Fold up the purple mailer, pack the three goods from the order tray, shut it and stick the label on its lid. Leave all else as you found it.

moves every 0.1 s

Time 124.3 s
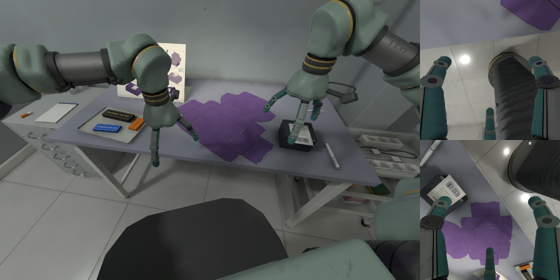C547 R559574341500600500403500476142t500418647i571541647m429541647e616541310 L468588332500600500597500524142t500582647i571459647m429459647e405528299 E487546

R499498499 L499499499
R499496499 L499496499
R499489499e499491501 L499489499e501492501
R499481498e499483501 L500481498e501483501
R499476498e499477501 L500476498e501478501
R499479498e499481501 L500480498e501481501
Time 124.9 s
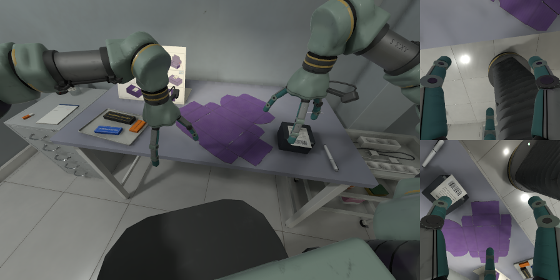C547 R559574341500600500403500476142t500418647i571541647m429541647e616541310 L468588332500600500597500524142t500582647i571459647m429459647e405528299 E487546

R500488499 L499488499
L499495499
hold
hold
hold
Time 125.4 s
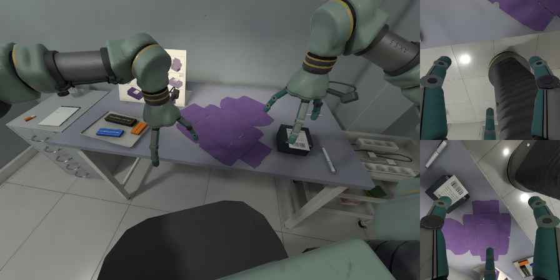C547 R559574341500600500403500476142t500418647i571541647m429541647e616541310 L468588332500600500597500524142t500582647i571459647m429459647e405528299 E487546

hold
R499498498 B500501499
B504504491
B510512476
B517521458
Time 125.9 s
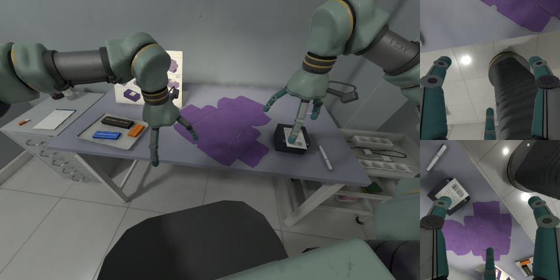C547 R558574341499600500403499476142t500418647i571541647m429541647e615540312 L467587332500600500597500524142t500582647i571459647m429459647e404528298 E487546

B523528443
B529533432
B532535427
B532536426
B529533431
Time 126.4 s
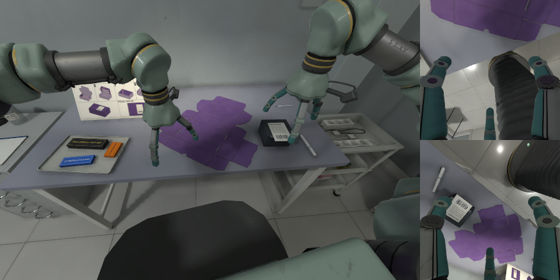C547 R559574341500600500403500476142t500418647i571541647m429541647e617540312 L468588332500600499597500524142t500582647i571459647m429459647e406528296 E487546

B524528441
B518521455
B511513473
hold
hold
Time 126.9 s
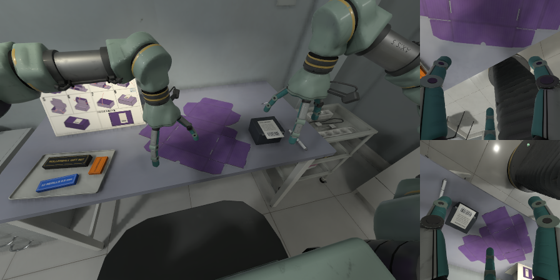C547 R559573340500600500403500476142t500418647i571541647m429541647e617540309 L468588331500600500597500524142t500582647i571459647m429459647e406527299 E487546

hold
hold
hold
hold
hold
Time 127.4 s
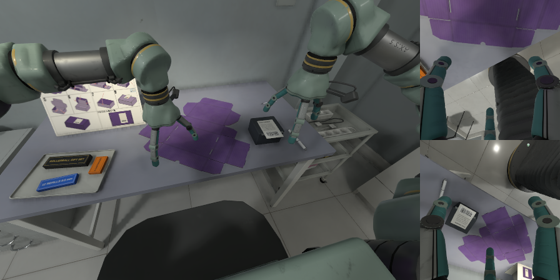C547 R559574341500600500403500476142t500418647i571541647m429541647e616540310 L468588332500600500597500524142t500582647i571459647m429459647e405528299 E487546

hold
hold
E505502
L499499499 E522511
E544522
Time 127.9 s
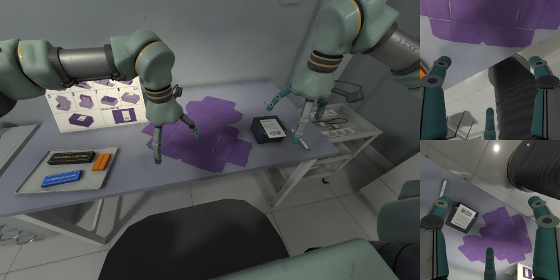C548 R563573339500600500402500480142t500418647i571541647m429541647e619540305 L471587333500600500598500520142t500582647i571459647m429459647e408527303 E489547

E557528
E549524
hold
hold
hold
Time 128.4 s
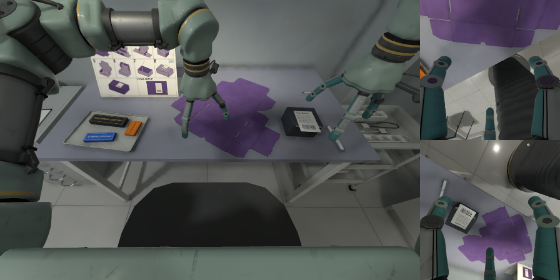C553 R583571326500600500400500499142t500418647i571541647m429541647e631538282 L492586338500600500600500501142t500582647i571459647m429459647e423525320 E500553

hold
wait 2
R490506507 L498503509500488500500t500498500i498501500m502501500
R482513514500501500500 L496508519500475500500t500490500i491505500m509505500
R475519521 L495512528500465500500t500488500i490506500m510506500
R474520523 L494513531500463500500t500489500i490506500m510506500
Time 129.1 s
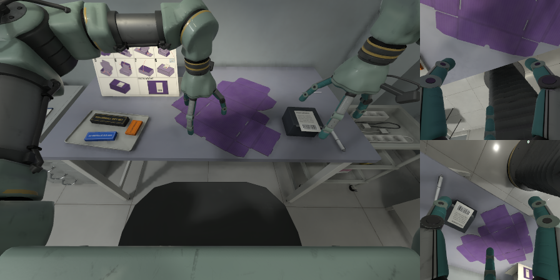C553 R580574329500600500400500500142t500418647i571541647m429541647e629540287 L491587342500600499598500518136t500576647i566462647m434462647e424528322 E500553

R474519522500501500500 L494513530501464500500t500492500i491505500m509505500
R474519521 L494512530501464500500t500494500i490506500m510506500
R474519521501501500500 L495512529501464500500t500495500i490506500m510506500
R474519521501501500500 L495512529501463500500t500495500i490506500m510505500
R474519522501501500500 L495513529501463499500t500494500i490506500m510506500
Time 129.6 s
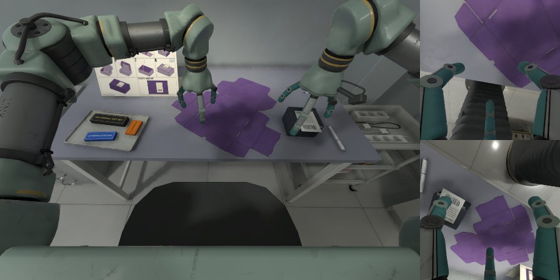C553 R568584339500600500400500501142t500418647i571541647m429541647e621545298 L489594357500600499571500571102t500563647i550471647m450471647e427534323 E500553

R474519521 L495513529500464498500t500492500i490506500m510506500
R474519522501501500500 L494512530500464497500t500491500i490506500m510506500
R474519521 L494512530499464495500t500491500i490506500m510506500
R475519521500501500500 L494512529499464493500t500491500i490505500m510506500
R475519521500501500500 L494513529498465491500t500492500i495503500m505503500
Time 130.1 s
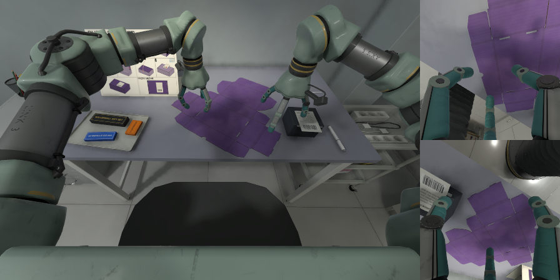C553 R557593349500600500400500503142t500418647i571541647m429541647e611551307 L487600370506600499524499597072t500550647i535480647m465480647e430541325 E500553

R474519521500502500500 L494512528498466489500t500489500i496502500m504502500
R474519522 L494512528498466487500t500488500
R474520522 L493512527499467485500t500495499i491505498m509505498
R475519521501501500500 L493512527499468483500t500497500i499501500m501501500
R474519521 L494512526499469481500t500498500
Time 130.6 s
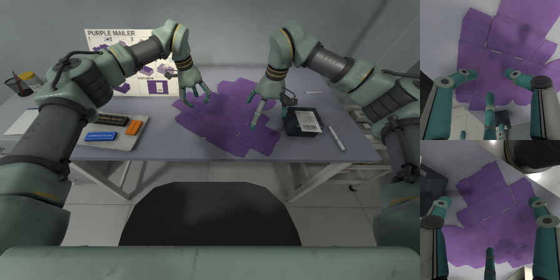C553 R546602359500600499400500505142t500418647i571541647m429541647e599556314 L486606383524597503474503596053t500539647i528484646m472484646e428551325 E500553

R475519521501501500500 L494512525499469480500
R475519522501501500500 L494512525499469480500i502499500m498499500
R475519521 L494511524499469480500e490536493
R475519521501501500500 L495511524500469480500
R475519521 L495512524500470480500
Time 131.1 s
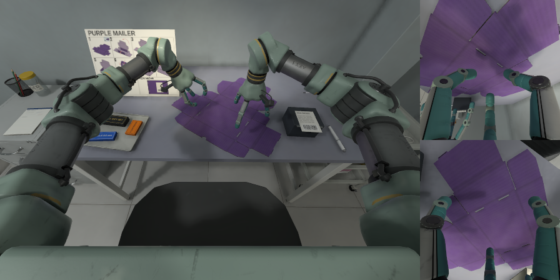C553 R535611368500600500400500506142t500418647i571541647m429541647e587561320 L484611395547586518436519575056t500536647i531482647m469482647e422565322 E500553

R475520521500501500500 L495512524500470480500
R475520521500501500500 L495512524499470479500
R475519521 L496511524499469479500
R477518521501501500500e459505508 L497511523500471480500
R484512514501501500500e470500506 L498507515500479486500
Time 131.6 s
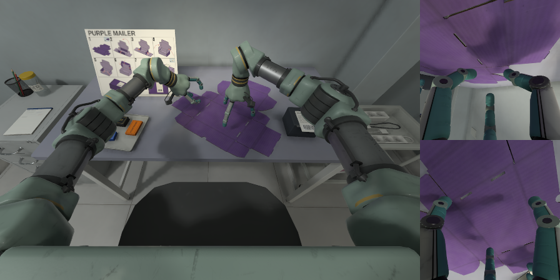C553 R526619377500600499400500508142t500418647i571541647m429541647e571564324 L482616405557572539420540544056t500536647i531482647m469482647e420580317 E500553

R492505506e483500503 L500503507
hold
hold
hold
hold
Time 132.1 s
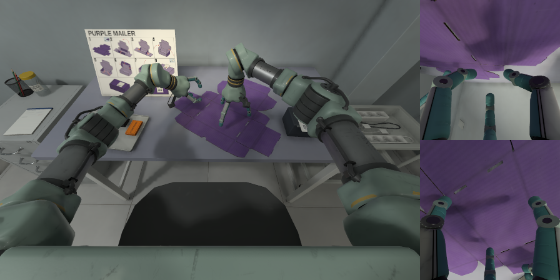C553 R522622380500600500400500508142t500418647i571541647m429541647e567564325 L482618409558567547418547533056t500536647i531482647m469482647e420583316 E500553

R500499499
L500498497
R500498498 L501497496
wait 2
R501498499
L500498499
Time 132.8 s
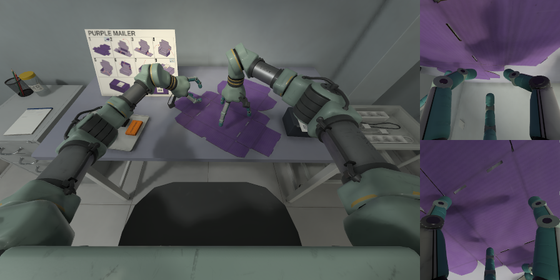C553 R522622380500600500400500508142t500418647i571541647m429541647e567564325 L482617408558567547418547533056t500536647i531482647m469482647e419583316 E500553

hold
R500504499 L500503500
R499514501 L499514501
R498523501 L499523502
R498525501 L499525501
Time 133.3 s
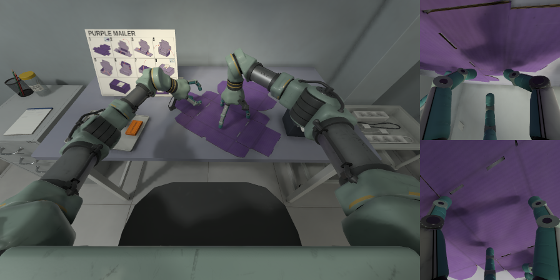C553 R522627381500600500400500508142t500418647i571541647m429541647e566566325 L482623409558567547418547533056t500536647i531482647m469482647e421584316 E500553

R499519498 L498518496
R498510493500498500500 L495509488498500500500
R497503487501495500500 L491503479497500500500
R495502482500493500500 L487502472494500500500
R493502477500491500500 L484501465493500500500
